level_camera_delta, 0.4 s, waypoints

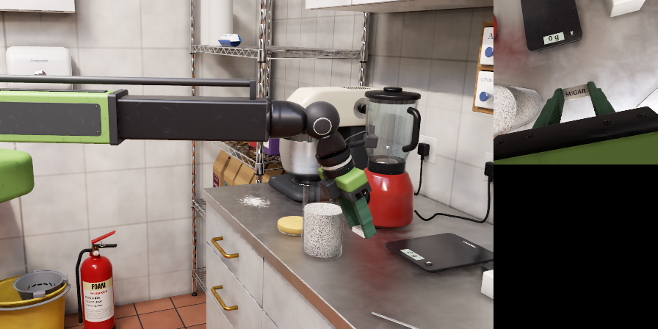R 248 380 1017, 41 90 17, 38 0 -93, 44. Camera 504, 0 24 97, 100 -2 0

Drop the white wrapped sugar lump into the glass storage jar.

R500439500499500502494
